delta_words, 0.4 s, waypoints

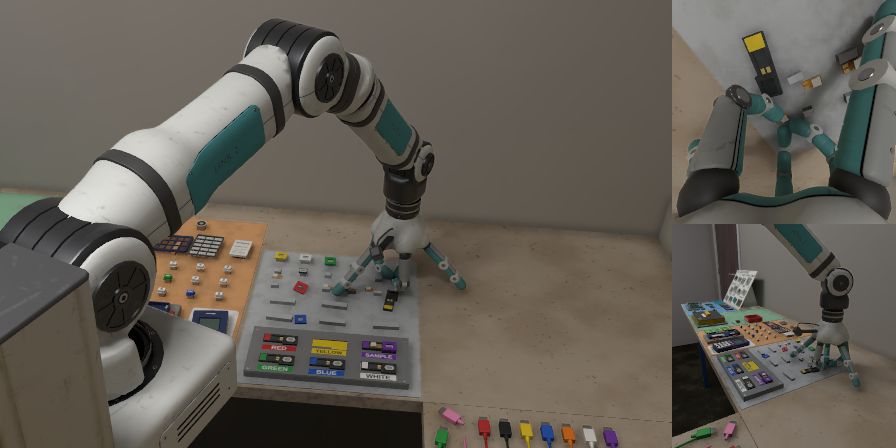R 144 820 1127, 0 100 0, -14 0 99, 13, tips 0 -15 132, 111 -36 131, 9 12 132, -8 12 132, -112 -37 129. Base. Camera 822, 2 53 85, 100 -4 0

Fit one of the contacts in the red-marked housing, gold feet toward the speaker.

R up 1 close 10t500506500i502499498m497496500r502496500l500500500 B500500500
